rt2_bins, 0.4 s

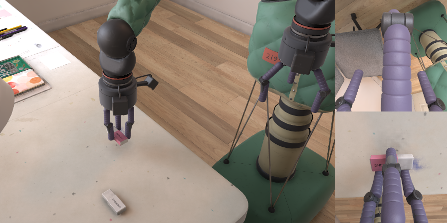R 718 -100 53, 8 -1 -100, 51 -86 5, 32. L 465 170 190, 0 0 -100, 0 -100 0, 102. Camera 1003 412 598, -50 -58 -64, -76 65 1

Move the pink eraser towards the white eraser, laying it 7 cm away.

0 135 190 118 128 126 130 255 128 128 128 128 128 128 0
